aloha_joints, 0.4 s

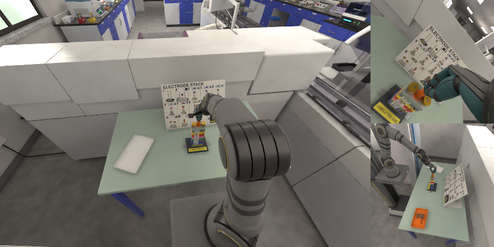R joints -45 9 -49 117 22 21 -20, 506 9 240, 0 0 -100, 100 0 0, 0, tips 13 34 104, 20 40 105, 5 40 104. Torso joints 592. Base. Head -8 48. Camera 17 148 762, 66 -9 -74, -14 -99 0
[-0.790, 0.165, -0.856, 2.036, 0.393, 0.375, -0.342, 0.00, 0.013, 0.034, 0.104, 0.020, 0.040, 0.105, 0.005, 0.040, 0.104, 0.592, 0.000, 0.000, 0.000, -0.138, 0.838]

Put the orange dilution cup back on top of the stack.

[-0.701, 0.050, -0.903, 1.991, 0.417, 0.532, -0.577, 0.71, 0.013, 0.003, 0.104, 0.021, 0.073, 0.105, 0.005, 0.075, 0.105, 0.592, 0.000, 0.000, 0.000, -0.138, 0.838]
